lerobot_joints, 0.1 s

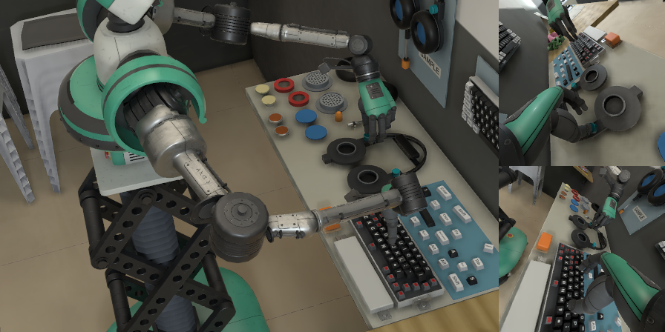R joints 37 73 -42 86 113 -68 -72, 446 -374 84, -1 1 -100, 34 94 1, 64, tips 15 7 125, 24 86 126, 7 86 126, -10 40 66, -22 39 59. L joints 64 9 -63 53 86 -67 -59, 548 -44 48, 0 0 -100, -1 100 0, 25, tips 16 -27 125, 24 -67 126, 7 -67 126, -10 -41 65, -22 -39 59. Torso joints 328. Base. Camera -58 -1369 1249, 16 73 -66, 95 -29 -9
{"right_j1.pos": 37.2, "right_j2.pos": 73.1, "right_j3.pos": -42.3, "right_j4.pos": 86.1, "right_j5.pos": 112.6, "right_j6.pos": -68.2, "right_j7.pos": -72.1, "right_grip.pos": 67, "right_thumb_x.pos": 15.0, "right_thumb_y.pos": 6.7, "right_thumb_z.pos": 124.8, "right_index_x.pos": 23.7, "right_index_y.pos": 85.9, "right_index_z.pos": 125.8, "right_middle_x.pos": 6.6, "right_middle_y.pos": 85.7, "right_middle_z.pos": 125.7, "right_ring_x.pos": -10.2, "right_ring_y.pos": 40.5, "right_ring_z.pos": 65.6, "right_little_x.pos": -21.6, "right_little_y.pos": 39.0, "right_little_z.pos": 59.3, "left_j1.pos": 63.8, "left_j2.pos": 9.0, "left_j3.pos": -63.3, "left_j4.pos": 52.7, "left_j5.pos": 86.0, "left_j6.pos": -66.6, "left_j7.pos": -59.4, "left_grip.pos": 26, "left_thumb_x.pos": 15.5, "left_thumb_y.pos": -26.7, "left_thumb_z.pos": 124.6, "left_index_x.pos": 24.1, "left_index_y.pos": -67.2, "left_index_z.pos": 125.7, "left_middle_x.pos": 6.6, "left_middle_y.pos": -66.6, "left_middle_z.pos": 125.8, "left_ring_x.pos": -9.9, "left_ring_y.pos": -40.8, "left_ring_z.pos": 65.5, "left_little_x.pos": -21.6, "left_little_y.pos": -39.4, "left_little_z.pos": 59.1, "t1.pos": 327.6, "forward.pos": 0.0, "left.pos": 0.0, "turn_left.pos": 0.0}

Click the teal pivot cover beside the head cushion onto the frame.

{"right_j1.pos": 37.2, "right_j2.pos": 73.1, "right_j3.pos": -42.3, "right_j4.pos": 86.1, "right_j5.pos": 112.6, "right_j6.pos": -68.2, "right_j7.pos": -72.1, "right_grip.pos": 67, "right_thumb_x.pos": 15.0, "right_thumb_y.pos": 6.9, "right_thumb_z.pos": 124.8, "right_index_x.pos": 23.7, "right_index_y.pos": 86.1, "right_index_z.pos": 125.8, "right_middle_x.pos": 6.5, "right_middle_y.pos": 85.9, "right_middle_z.pos": 125.7, "right_ring_x.pos": -10.3, "right_ring_y.pos": 40.4, "right_ring_z.pos": 65.6, "right_little_x.pos": -20.7, "right_little_y.pos": 39.2, "right_little_z.pos": 58.7, "left_j1.pos": 63.5, "left_j2.pos": 8.9, "left_j3.pos": -63.3, "left_j4.pos": 52.5, "left_j5.pos": 85.9, "left_j6.pos": -66.3, "left_j7.pos": -59.6, "left_grip.pos": 26, "left_thumb_x.pos": 15.4, "left_thumb_y.pos": -26.8, "left_thumb_z.pos": 124.7, "left_index_x.pos": 24.1, "left_index_y.pos": -67.3, "left_index_z.pos": 125.7, "left_middle_x.pos": 6.6, "left_middle_y.pos": -66.5, "left_middle_z.pos": 125.8, "left_ring_x.pos": -9.9, "left_ring_y.pos": -40.7, "left_ring_z.pos": 65.8, "left_little_x.pos": -21.4, "left_little_y.pos": -39.5, "left_little_z.pos": 59.3, "t1.pos": 327.6, "forward.pos": 0.1, "left.pos": 0.1, "turn_left.pos": 0.0}
